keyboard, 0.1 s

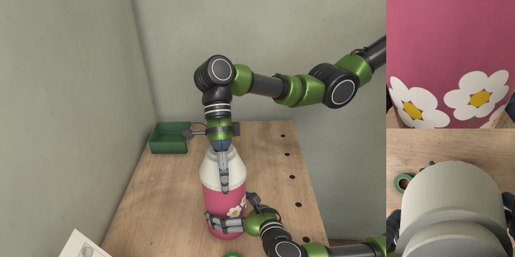R 19 477 539, 0 100 0, -1 0 100, 111, tips 0 -63 145, 12 65 146, -12 65 146. L 22 607 541, -69 18 70, 71 0 70, 104, tips 0 59 145, 12 -62 146, -12 -62 146. Camera 686, -6 54 84, 99 11 0

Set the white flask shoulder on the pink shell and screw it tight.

R> d1 e9 x17 thumb 0 11 -2 index 0 -10 -1 middle 0 -10 -1 L> q6 x15
